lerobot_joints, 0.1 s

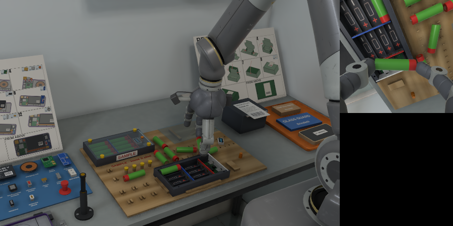R joints -2 23 -3 121 -11 38 15, 531 -13 113, 7 -3 -100, 91 -42 7, 59, tips 0 -43 176, 30 95 176, 0 40 178, -30 98 175. Torso joints 755. Camera -261 594 720, 75 -47 -47, -49 -87 7
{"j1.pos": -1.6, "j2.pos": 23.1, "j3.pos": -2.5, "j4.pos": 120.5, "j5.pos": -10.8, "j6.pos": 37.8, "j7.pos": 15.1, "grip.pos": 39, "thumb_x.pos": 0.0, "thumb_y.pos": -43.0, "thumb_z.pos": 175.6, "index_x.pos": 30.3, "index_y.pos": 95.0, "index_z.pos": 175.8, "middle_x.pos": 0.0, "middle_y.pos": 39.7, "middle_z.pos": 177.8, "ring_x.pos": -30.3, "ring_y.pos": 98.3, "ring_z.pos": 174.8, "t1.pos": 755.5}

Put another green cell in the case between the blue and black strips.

{"j1.pos": -11.7, "j2.pos": 23.8, "j3.pos": -8.6, "j4.pos": 120.6, "j5.pos": -9.8, "j6.pos": 38.1, "j7.pos": 38.5, "grip.pos": 29, "thumb_x.pos": 0.0, "thumb_y.pos": -30.4, "thumb_z.pos": 173.6, "index_x.pos": 30.3, "index_y.pos": 94.6, "index_z.pos": 176.0, "middle_x.pos": 0.0, "middle_y.pos": 20.9, "middle_z.pos": 173.7, "ring_x.pos": -30.3, "ring_y.pos": 94.7, "ring_z.pos": 175.7, "t1.pos": 755.5}
